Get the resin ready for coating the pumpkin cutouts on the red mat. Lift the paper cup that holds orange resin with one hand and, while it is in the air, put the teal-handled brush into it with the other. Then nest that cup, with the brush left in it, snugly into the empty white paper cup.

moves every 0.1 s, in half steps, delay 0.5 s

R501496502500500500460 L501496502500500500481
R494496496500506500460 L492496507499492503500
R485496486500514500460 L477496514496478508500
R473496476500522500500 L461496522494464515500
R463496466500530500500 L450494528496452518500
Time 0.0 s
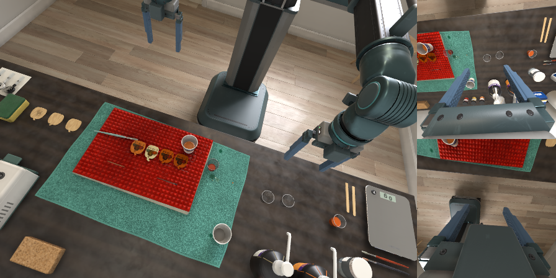C562 R481618391501600500405501531080e494556412 L574619296500600500595500469080e581556321

R457496462500534500460 L443492530497446522500
R457496462498536501465 L441490531498444524500
R457496462498536501500 L441488531500444525500
R457496462500534500500 L443486530502446525500
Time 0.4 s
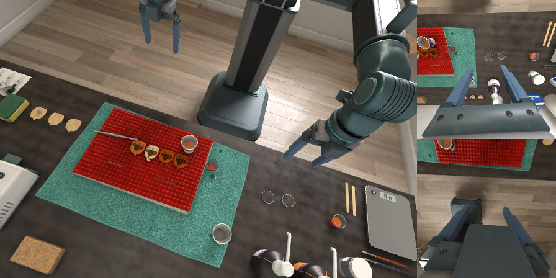C562 R479618389501600500407501537080e492556411 L571618298496600498598503479061e581556323

R457496462500534500500 L443484530503446527500
R457496462501534502500 L443482530505446528500
R459496461501534502500 L443480532508446529500
R459496461498536501500 L441478531510448530500
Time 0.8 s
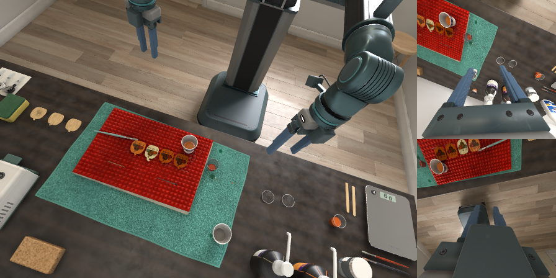C562 R470619381501600500419501559024e484556403 L559617304483598492597519518061e578556332

R458496464498536501500 L441476531510450530500
R457496462500536500500 L441474533513450532500
R457496462500534500500 L441472533515450533500
R459496461498534501500 L445470529518452534500
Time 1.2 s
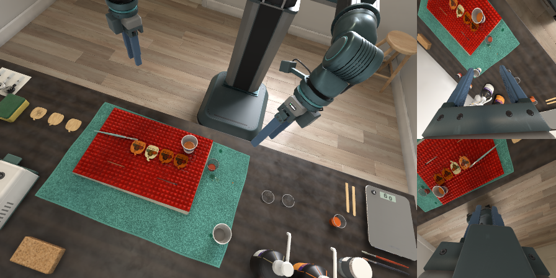C562 R460619372500600501437500577024e475556394 L546615310468594485576534555061e575556342

R459496461499534503500 L443468530520454533500
R459496461501534502500 L443468530520454533500
R457496462500534500500 L441466531522456535500
R457496462500536500500 L441464533523458537500
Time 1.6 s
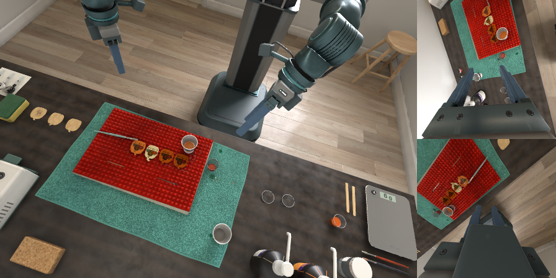C562 R451619364501600500459500591024e466556385 L533610316455587479542542580061e572556352

R457496462498536501500 L443462530526458538500
R457496462498534501500 L443462532526460538500
R463496466500530500500 L450464528524466534500
R471496472500526500500 L457468523520474529500
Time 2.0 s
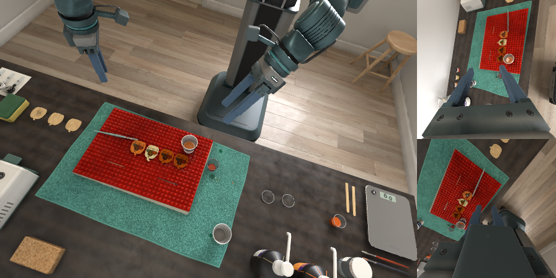C562 R442618355500600500483500599024e458555376 L521605322443578473502534594061e568555361

R482496483498516501500 L475478515515484520500
L490488508
R502496499501502502500 L501494504501498502500
R504496501 L503496501
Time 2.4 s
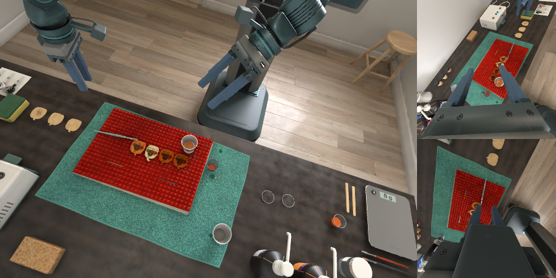C562 R433619347500600500509500600024e448555368 L508598329433567468467512594061e564555369

R503496501500500500500
hold
hold
hold
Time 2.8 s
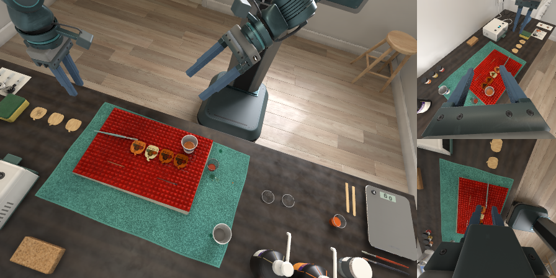C562 R429619344500600500519500598024e444555363 L503595331429562467457500590061e561555373

hold
R503502501e499506498 L503502501e502506499
R503512501e499516498 L503512501e502516499
R503524501e499528498 L503524501e500528500
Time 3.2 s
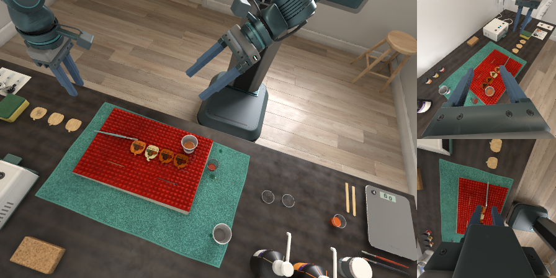C562 R429619344500600500519500598024e444555363 L503595331429562466457500590061e561555373

R503534501e499538498 L503534501e500538500
R503542501e499542498 L501542502e499542498
R501550502e499544498 L501550502e497544497
R501556502e499546498 L503554503e494546496
R501552502e499544498 L503550503e497544497
R503554501e499546498 L503548501e499546498
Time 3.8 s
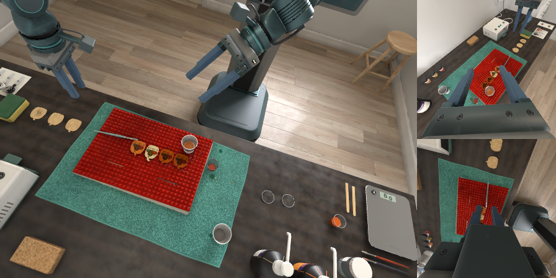C562 R429622344500600500519500598024e444559363 L503598331429562466457500590061e562559373

R503552501e499544498 L503546501e499544498
R503556501e499544498 L503548501e497544497
R503554501e499544498 L503548501e497544499
R503554501e499544498 L501548502e497544497
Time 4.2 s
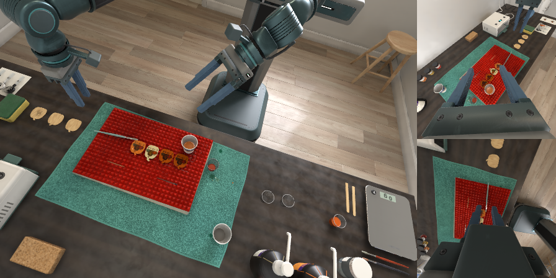C562 R429631344500600500519500598024e444568363 L503608331430563467457500590061e561568373

R503552501e499544498 L501546502e499544498
R501556502e499546498 L503548501e499546498
R500552500e499544498 L503546501e499544498
R501554502e499544498 L503546501e499544498
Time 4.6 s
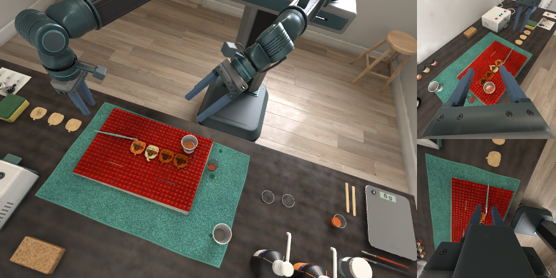C562 R429641344500600500519500598024e444578363 L503618331430563467457500590061e561578373

R503554501e500544500 L503546501e499544498
R503554501e500546500 L503548501e499546498
R503554501e499544498 L503548501e499544498
R503554501e499546498 L501548502e499546498
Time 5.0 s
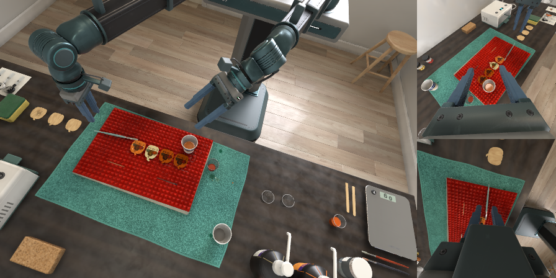C562 R429651344500600500519500598024e444588363 L503628331430563467457500590061e561588373

R501550502e499544498 L501542502e500544500
R500542500e499546498 L501534502e504546501
R500528500e499532498 L503522501e504532501
R503510501e500514500 L503508501e502514499
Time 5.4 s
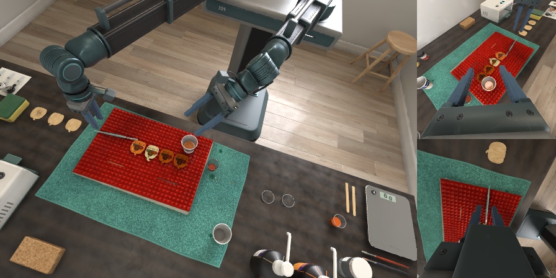C562 R429661344500600500519500598024e444598363 L503638331430563467457500590061e561598373

hold
hold
hold
R503496501500500500494
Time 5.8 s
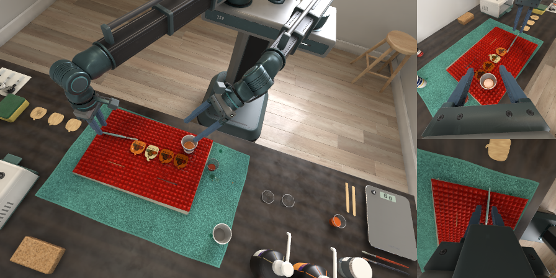C562 R429671344500600500519500598024e444608363 L503648331429562466457500590061e561608373

R506496506
R510496509501498502500
hold
R503496503
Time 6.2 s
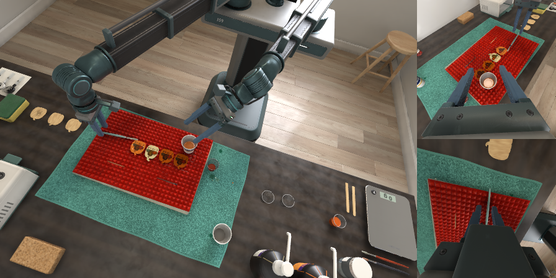C562 R429673344500600500519500598024e444610363 L503649331429562466457500590061e562610374

hold
hold
hold
hold
hold
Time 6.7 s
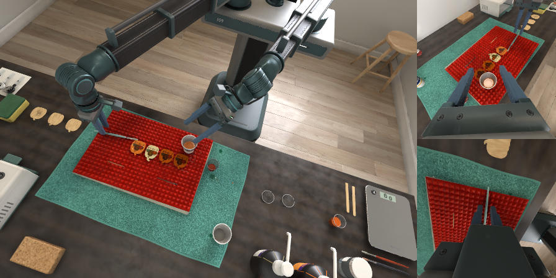C562 R431673345499600500518500598018e445610364 L503649331429562466457500590061e562610374

hold
R503506501e498510501 L503506501e499510498
R503522501e498526501 L503522501e499526498
R503534501e498538501 L502534499e499538498
R501532502e498536501 L500532500e499536498
R501518502e498522501 L501518502e500522500
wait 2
L503494501
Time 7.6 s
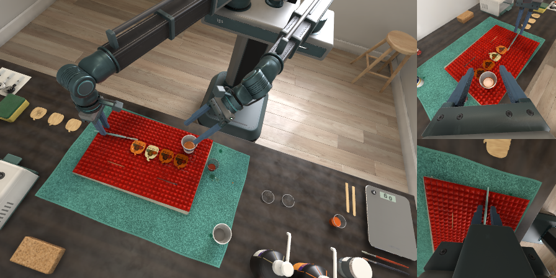C562 R431675345500600500518500598018e445612364 L503651331429562466457500590061e562612373

hold
R502496499500500500495
hold
R503496501500500500495
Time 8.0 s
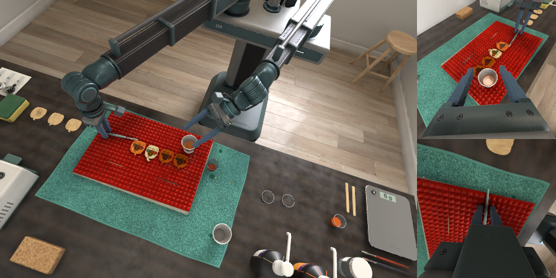C562 R430681345499600500518500598018e445618364 L503657331429562466457500590061e562618373

hold
R501496502500500500496
hold
hold
hold
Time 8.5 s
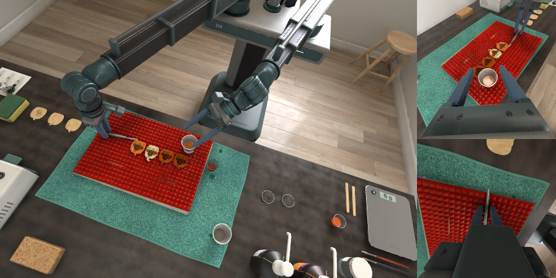C562 R430680345500600500518500598013e445617364 L503656331429562466457500590061e562617373

R503496501498500501497
hold
hold
hold
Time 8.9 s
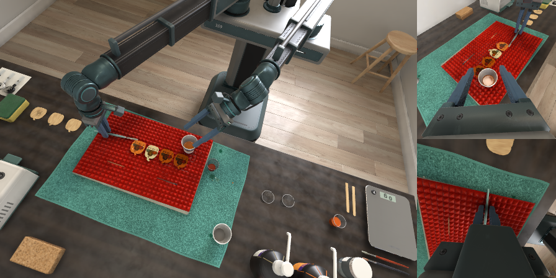C562 R430680345500600501518499598012e445617364 L503656331429562466457500590061e562617373

hold
hold
R500494500491500503500
R500492500479500505500
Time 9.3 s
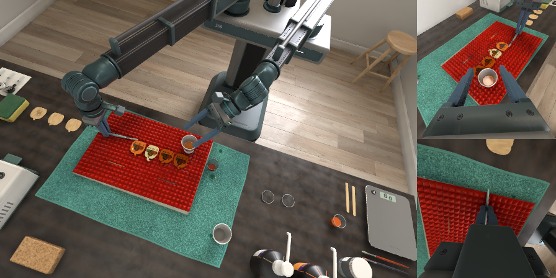C562 R430680345500600500518500598005e445617365 L503656331429562466457500590061e562617373

R503488501469500508500
R503484501465500508500
R503478501464500506500
R500472500463498504500
R502468495463494502500
R503464490464490500500
R507464483468484498500
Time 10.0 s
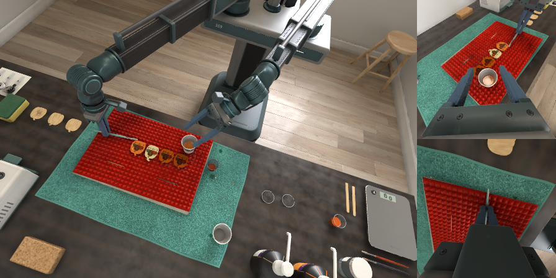C562 R431680345495599484518517597005e449617376 L503656331429562466457500590061e562617373

R511464475472478499500
R514466472475474500500
R518464471475470500500
R519464470475470500500
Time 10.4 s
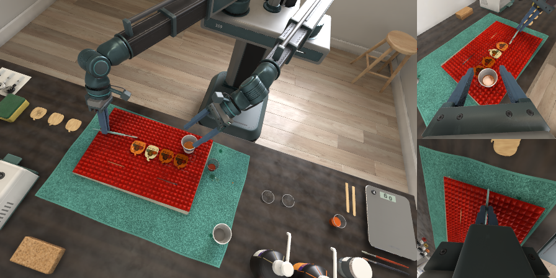C562 R431675344494592461516539591005e450617387 L503656331429562466457500590061e562617373

R519462470477472501500
R522462471476472504500
R524460473474472505500
R527458474475472506500
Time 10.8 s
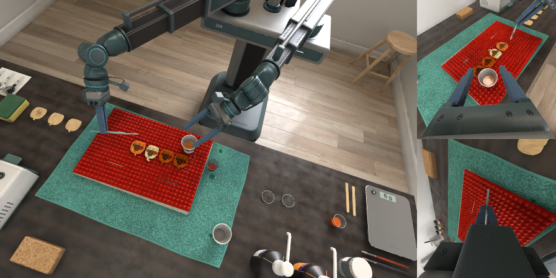C562 R432669339502582442503558582005e448617393 L503656331429562466457500590061e562617373

R528456476473474509500
R529456480473476509500
R530454483473478509500
R531454485472478512500
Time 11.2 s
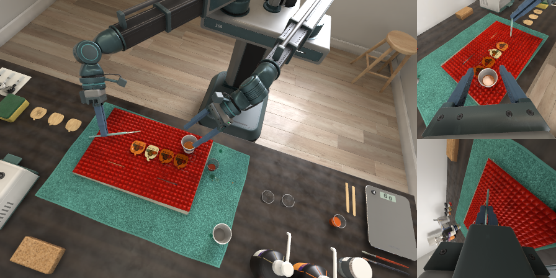C562 R436662333514571431486571569005e444617394 L503656331429562466457500590061e562617373

R532452487471480514500
R533452491470482517500
R535452492472484516500
R537454496472484516500
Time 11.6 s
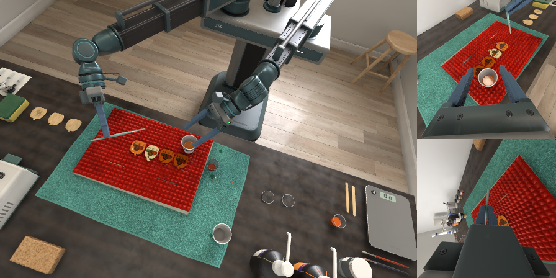C562 R442654327525558422470581550005e443617394 L503656331429562466457500590061e562617373

R537454498470484519500
R539454502471486520500
R539454504471488520500
R541456507471488520500
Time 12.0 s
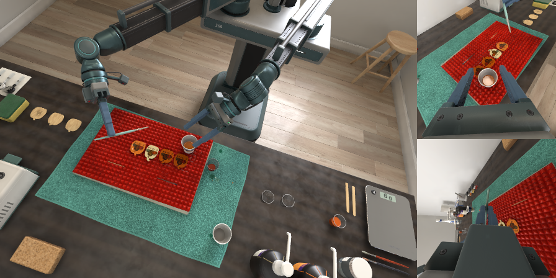C562 R448645324532544416456585527005e445617395 L503656331429562466457500590061e562617373

R541456509471490520500
R544458510472490522500
R546458512472492522500
R545460514472492522500
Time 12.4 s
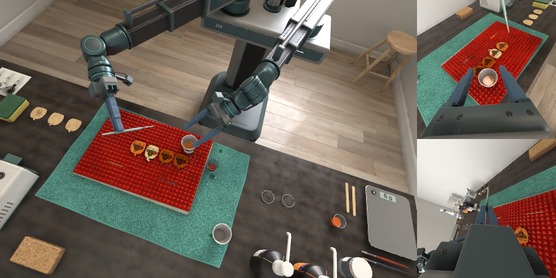C562 R456637324537530412443582504005e450617397 L503656331429562466457500590061e562617373

R546460516472494522500
R546460518470496525500
R547462520472496524500
R540468518477498520500
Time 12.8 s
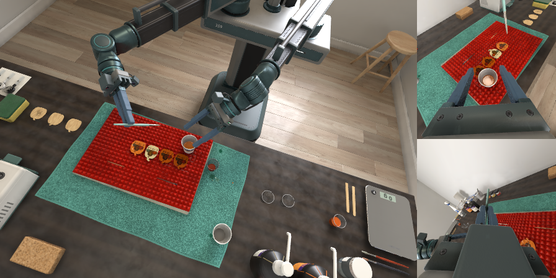C562 R464628325540517410431571483005e456617400 L503656331429562466457500590061e562617373

R532474514482498515500
R520484508488498508500
R508492504
hold
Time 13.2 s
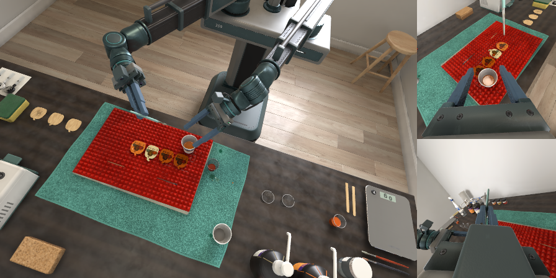C562 R473621328542505409422552467005e463617404 L503656331429562466457500590061e562617373

R501496502500500500500
hold
hold
R501502502 L501500502
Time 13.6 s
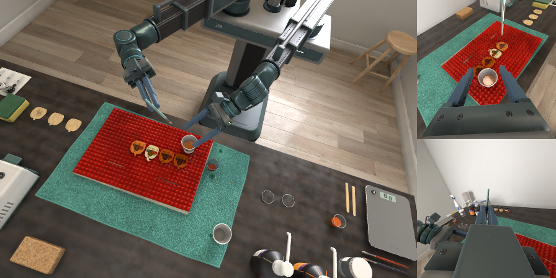C562 R480616331543498410417538459005e469617406 L503656331429562466457500590061e562617373

R501514502e500518500 L501514502e500518500
R503532501e500534500 L501532502e499534498
R503546501e502544499 L503546501e499544498
R503552501e502546499 L503552501e497546497
R501552502e500546500 L503550501e497546497
R501544502e500546500 L501544502e499546498
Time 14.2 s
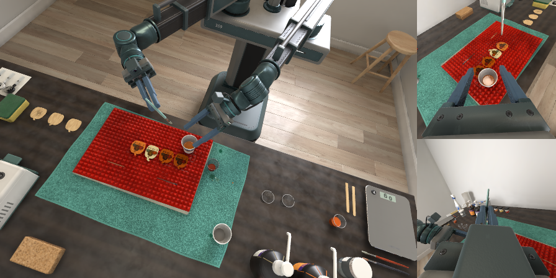C562 R480616331543497410417538459005e469618406 L503657331429562466457500590061e562618373

R501528502e500538500 L501530502e503538501
R503510501
hold
hold
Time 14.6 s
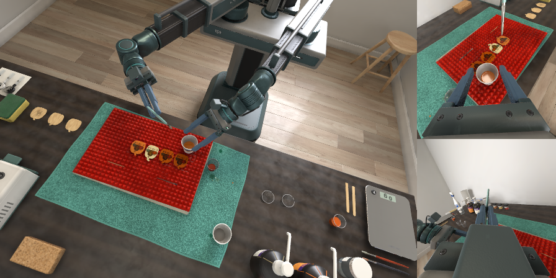C562 R480625331543498410417538459005e469626406 L503665331429562467457500590061e561626373

hold
L502500499
L500502500501500497500
hold
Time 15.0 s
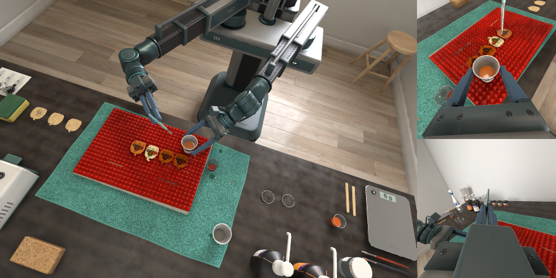C562 R480633331543497410417538459005e469634406 L503673331429562466457500590061e561634374

hold
hold
hold
L503496501
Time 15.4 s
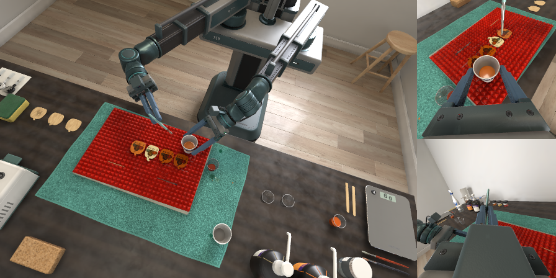C562 R480632331543498410417538459005e469633406 L503673331429562466457500590061e561633373

L503496503
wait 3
L503496501500500500497
hold
hold
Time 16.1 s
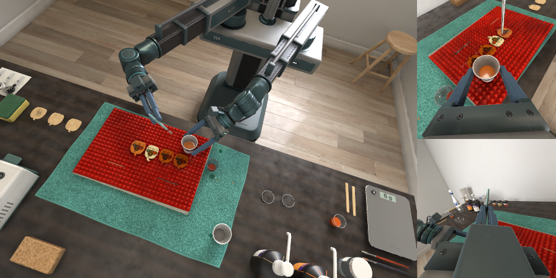C562 R480632331543498410417538459005e469633406 L503673331430563467457500590061e561633373

hold
L500496500500500500497
hold
L501496502500500500497
hold
L503496501500500500497
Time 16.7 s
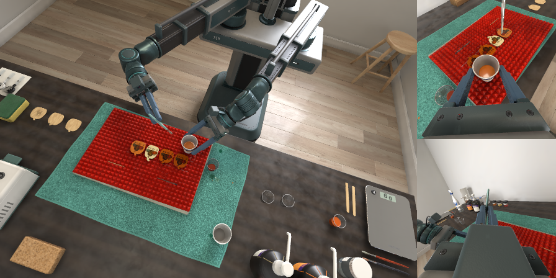C562 R480632331543498410417538459005e469633406 L503673331430563467457500590058e561633373

hold
hold
hold
hold
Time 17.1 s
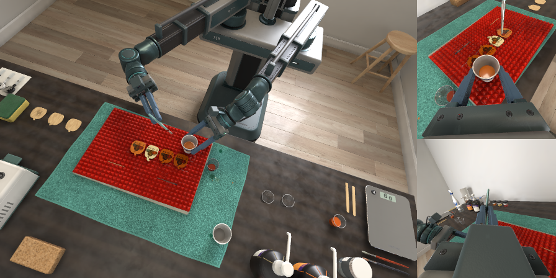C562 R480632331543498410417538459005e469633406 L503673331430563467457500590052e561633373

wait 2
L501496502500500500497
R501486502e501490502 L501486502500500500496e500490500
R501470502e501474502 L501470502500500500509e500474500
R503454501e502460499 L503454501e502460499
R503444501e502454499 L503444501500500500497e503454501
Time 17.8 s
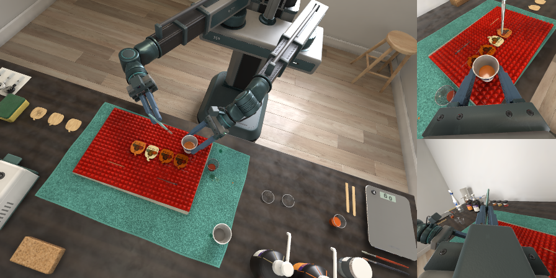C562 R480632331543498410417538459005e469633406 L503673331430563467457500590049e561633373

R503444501e502454499 L503444501e503454501
R501452502e501454502 L501450502e499454498
R501466502e501466502 L500464500499500498509e497466499
hold
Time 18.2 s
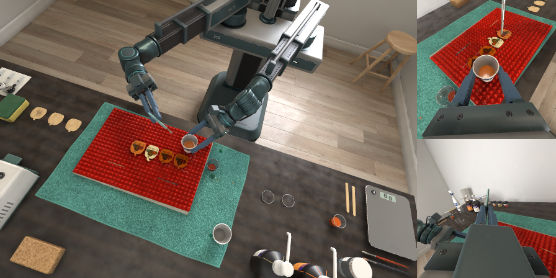C562 R480630331543497410417538459005e469631406 L503671331429563467457500590048e561631373

R503496501 L503496501500500500500
L503498501500500500497
L503496501500500500496
L501496502500500500509
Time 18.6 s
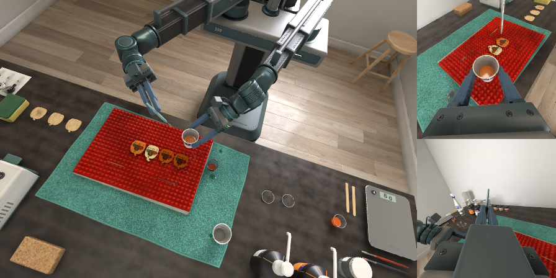C562 R480619331543497410417538459005e469619406 L503659331429563467457500590049e561619373

hold
hold
L503496501500500500497
hold
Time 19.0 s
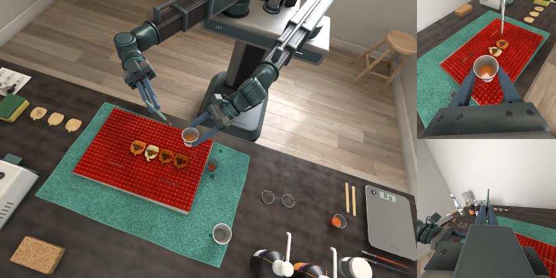C562 R480618331543497410417538459005e469619406 L503659331430563467457500590048e561619373

hold
R518498498501500502500 L501496502500500500509
R535500492
R551508487504502505500
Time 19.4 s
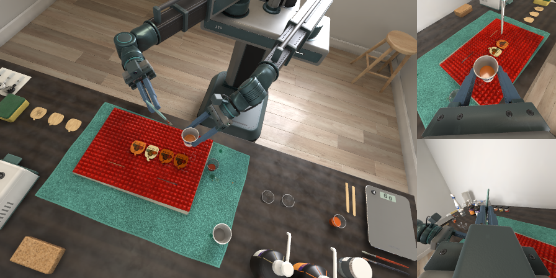C562 R480618331543497410417538459005e469619406 L503659331430563467457500590047e561619373

R557516483507502508500 L503496501500500500497
R557528481511500509500
R550538481517500511500
R539548485521500512500 L500496500500500500509
R530552488523500511500
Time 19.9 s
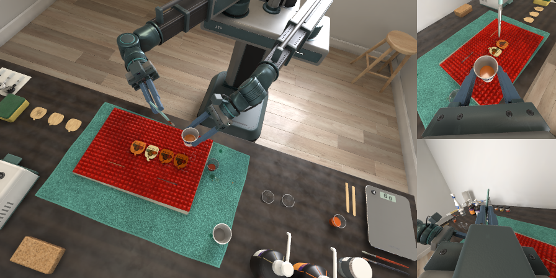C562 R483618330543498410417537459005e472619406 L503659331430563467457500590046e561619373

R520548489522500509500 L501496502500500500497
R512542492520500508500
R509534495517500507500
R508524497513500506500 L501496502500500500509
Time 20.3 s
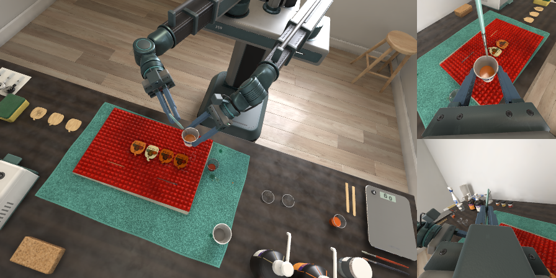C562 R494624326542508410414535463005e482619403 L503659331429563467457500590047e561619373

R506516500510500503500
R504510501507500502515 L503496501500500500497
hold
hold
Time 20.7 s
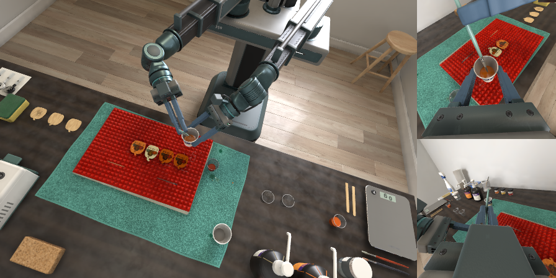C562 R499635323541524412412534468005e486619399 L503659331429563467457500590047e561619373

hold
L501496502500500500509
hold
L500496500500500500497
